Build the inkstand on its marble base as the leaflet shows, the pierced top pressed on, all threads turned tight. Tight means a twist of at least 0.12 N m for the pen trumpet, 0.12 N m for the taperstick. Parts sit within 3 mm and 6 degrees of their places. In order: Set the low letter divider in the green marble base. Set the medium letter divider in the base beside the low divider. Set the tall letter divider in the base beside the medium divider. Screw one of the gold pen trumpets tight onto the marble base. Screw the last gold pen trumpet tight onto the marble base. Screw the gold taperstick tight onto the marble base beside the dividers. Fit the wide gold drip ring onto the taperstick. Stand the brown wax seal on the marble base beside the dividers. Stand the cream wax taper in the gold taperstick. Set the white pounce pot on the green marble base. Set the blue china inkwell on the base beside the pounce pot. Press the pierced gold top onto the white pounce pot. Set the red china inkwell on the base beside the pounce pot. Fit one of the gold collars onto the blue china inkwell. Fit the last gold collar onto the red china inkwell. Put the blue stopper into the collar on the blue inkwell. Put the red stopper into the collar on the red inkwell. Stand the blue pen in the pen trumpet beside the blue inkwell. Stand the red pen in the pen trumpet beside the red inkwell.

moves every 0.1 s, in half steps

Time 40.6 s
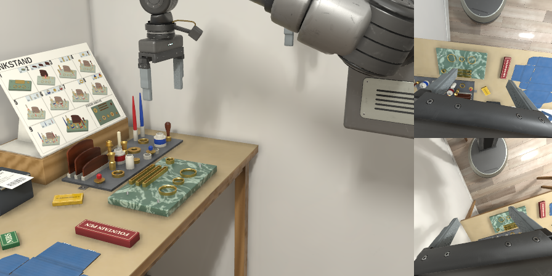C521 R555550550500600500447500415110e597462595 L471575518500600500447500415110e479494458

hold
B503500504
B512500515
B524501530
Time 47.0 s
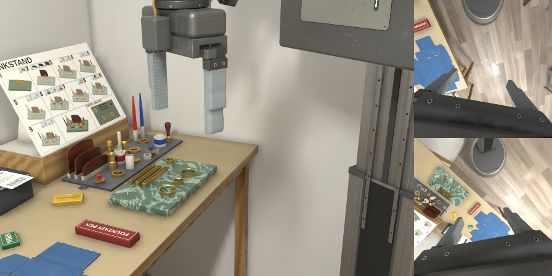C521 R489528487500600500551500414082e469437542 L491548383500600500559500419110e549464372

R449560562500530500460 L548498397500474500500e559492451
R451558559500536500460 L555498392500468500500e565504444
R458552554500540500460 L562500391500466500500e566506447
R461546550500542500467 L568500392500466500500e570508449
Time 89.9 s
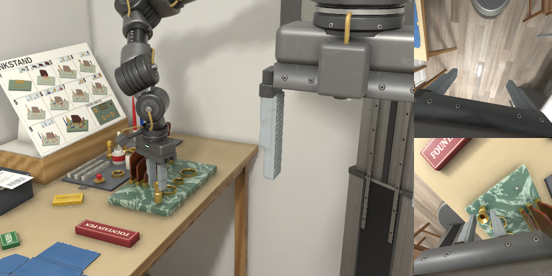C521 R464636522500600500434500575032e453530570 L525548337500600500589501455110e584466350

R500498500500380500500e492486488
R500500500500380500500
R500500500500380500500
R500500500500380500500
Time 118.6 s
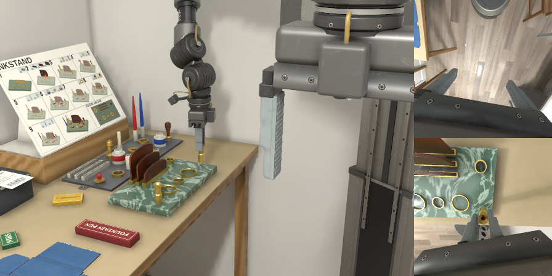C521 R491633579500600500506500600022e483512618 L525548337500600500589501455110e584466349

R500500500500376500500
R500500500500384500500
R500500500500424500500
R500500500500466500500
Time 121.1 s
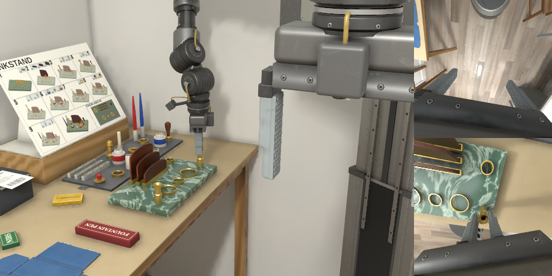C521 R490636579500600500513500599022e483515617 L525548337500600500589500455110e584466349

R508502499500614498500
R507502497500616498500
R507502497498616498500
R507502497498616500500
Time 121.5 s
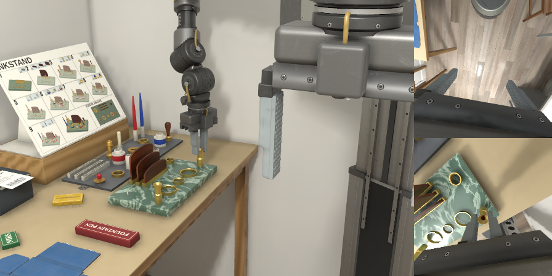C521 R490636580500600500578500562022e483515618 L525548337500600500589500455110e584466349

R505502495498616500500
R505502495500616498500
R505502495500614498500
R503502494498616500500
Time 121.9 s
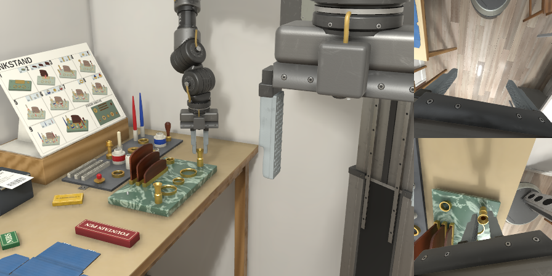C521 R491636580500600501599500490022e483515618 L525548337500600500589500455110e584466349

R503502494498616500500
R501502494498614500500
R501502496500614500500
R501502496500616500500
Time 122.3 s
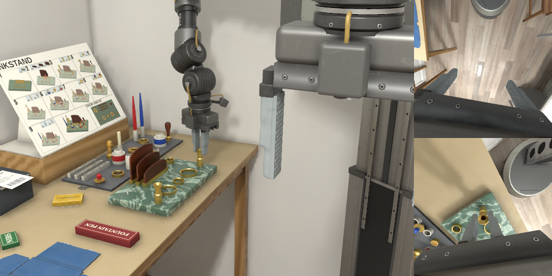C521 R491636580500600500565500424022e483515618 L525548337500600500589501455110e584466349

R499502496500616500500
R498502498500616500500
R498502498500616500500
R498502500500608500500
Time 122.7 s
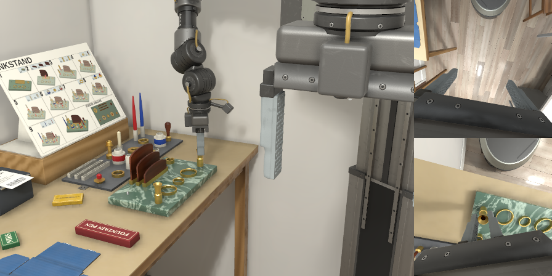C521 R491636579500600500493500400022e483516618 L525548337500600500589501455110e584466349

R498502500500572500500
R498502500500534500500
hold
hold
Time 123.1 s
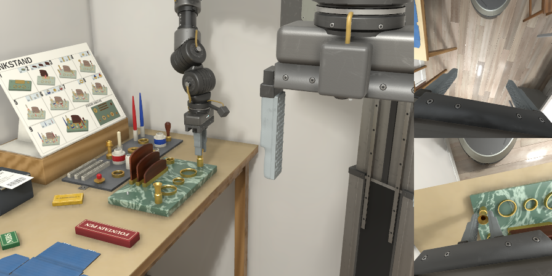C521 R491636579500600500462500408022e483516618 L525548336500600500589501455110e584466349

hold
R500500500 B500500500
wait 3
R500500500500500500510
hold
hold
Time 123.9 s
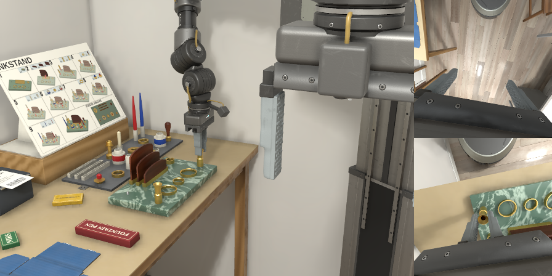C521 R491636579500600500462500408026e483516618 L525548337500600500589501455110e584466350

hold
R500500500500482500500
R500500500500440500500
R498502502500400500500
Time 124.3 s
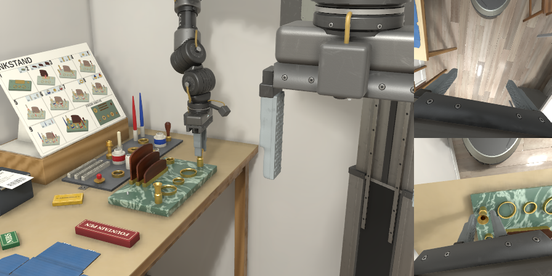C521 R491636579500600500477500403032e483516618 L525548337500600500589501455110e584466349

R498502502500382500500
R500500500500378500500
R500498500498376500500
R500500500498376500500
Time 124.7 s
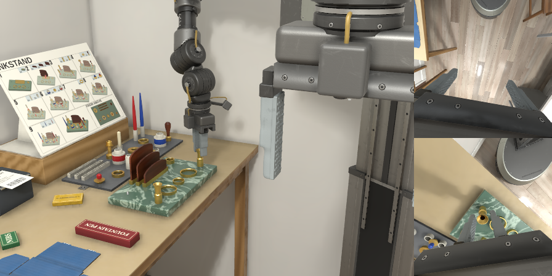C521 R491637579500600500555500416032e483516618 L525548337500600500589501455110e584466349

R500500500500376500500
R502500500500376502500
R500500500500376500500
R500500500500376500500
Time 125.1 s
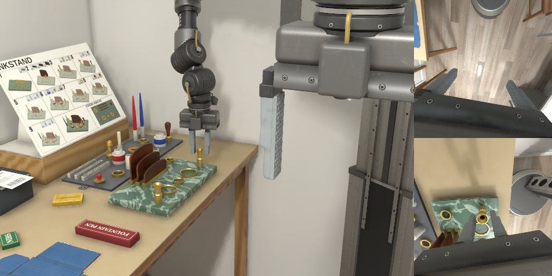C521 R491637579500600500599500484032e484516618 L525548337500600500589501455110e584466349

R500500500500378500500
R502500500500378500500
R500500500500376500500
R500500500500376500500
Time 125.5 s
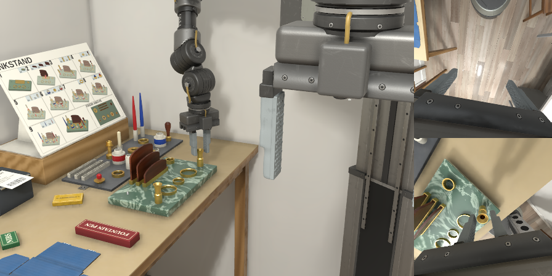C521 R491637579500600500579500562032e484516618 L525548337500600500589501455110e584466349

R500500500500376500500
R500500500498376500500
R500500500498376500500
R500498500500376502500
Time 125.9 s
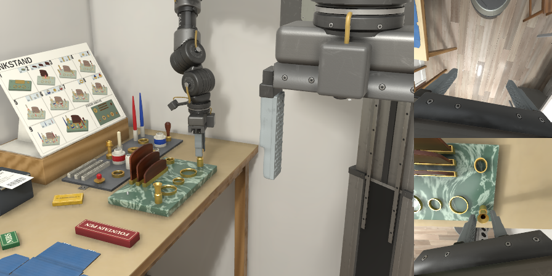C521 R491637579501600500507500600032e484516618 L525548337500600500589501455110e584466349

R500498500500378502500
R500500500500376500500
R500500500500378500500
R500500500500376500500
